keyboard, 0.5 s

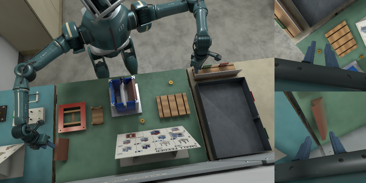R -494 1074 82, 24 94 -26, 97 -25 2, 46. L 339 935 485, 16 97 -18, -64 -4 -77, 24. Base. Camera 1209, 0 93 36, 100 0 0

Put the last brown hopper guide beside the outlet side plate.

R> d12 f35 s10 q1
